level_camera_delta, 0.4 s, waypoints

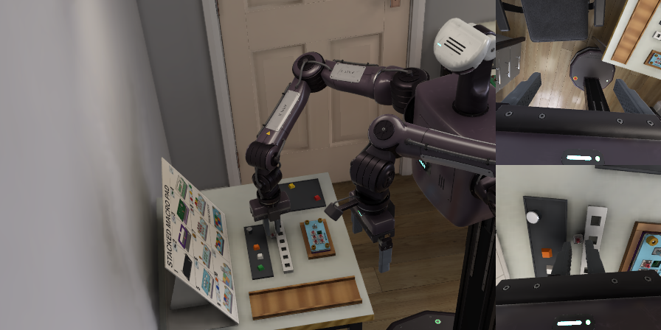R -66 1492 1452, 0 100 0, 96 0 29, 20. L 155 1089 992, 0 100 0, -33 0 94, 110. Base. Camera 1532, -6 65 76, 100 9 0

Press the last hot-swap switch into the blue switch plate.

R500502500500500500500 L499500500500500500500
